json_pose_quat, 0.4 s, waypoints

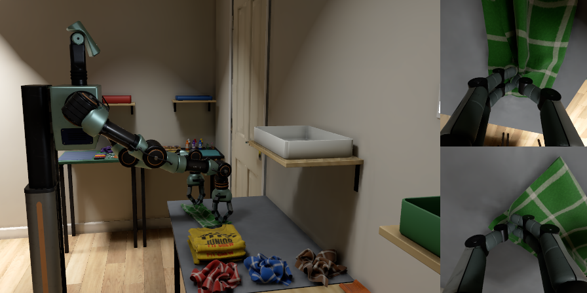R 635 -102 781, 3 5 -100, -87 50 0, 0, tips 0 -6 145, 12 3 146, -12 5 147. L 561 133 787, 0 -10 -99, -98 -20 2, 0, tips 0 5 145, 12 -4 147, -12 -3 147. Base. Camera 209 -1703 1413, 25 95 -18, 97 -25 1
{"right": {"position": [0.635, -0.102, 0.781], "rotation": [0.026, -0.501, 0.865, 0.012], "gripper": 0.000, "thumb": [0.000, -0.006, 0.145], "index": [0.012, 0.003, 0.146], "middle": [-0.012, 0.005, 0.147]}, "left": {"position": [0.561, 0.133, 0.787], "rotation": [0.041, 0.775, -0.629, 0.033], "gripper": 0.000, "thumb": [0.000, 0.005, 0.145], "index": [0.012, -0.004, 0.147], "middle": [-0.012, -0.003, 0.147]}, "base": [0.000, 0.000, 0.000]}

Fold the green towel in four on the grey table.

{"right": {"thumb": [0.000, 0.019, 0.130], "index": [0.012, -0.015, 0.135], "middle": [-0.012, -0.017, 0.135]}, "left": {"position": [0.557, 0.143, 0.824], "rotation": [0.041, 0.770, -0.636, 0.033], "thumb": [0.000, -0.020, 0.130], "index": [0.012, 0.017, 0.136], "middle": [-0.012, 0.017, 0.135]}}
